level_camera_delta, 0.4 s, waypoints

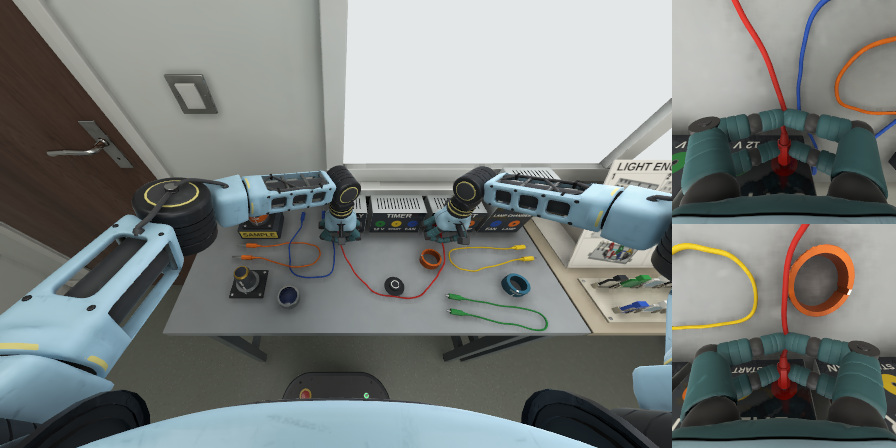R 310 560 382, 0 100 3, -100 0 2, 0, tips 19 -4 107, 19 6 107, -19 11 107, -19 -11 107. L 12 561 383, 0 100 3, -100 0 0, 0, tips 19 5 106, 19 -6 106, -19 -11 107, -19 11 107. Base. Head 0 52. Camera 592, 0 79 62, 100 0 0

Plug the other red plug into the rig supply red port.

R500500512500500500500t500512488i500481481m500480482r500520482 L500500512500500500500t500488489i500517483m500520481r500480482 B500500500 E499500
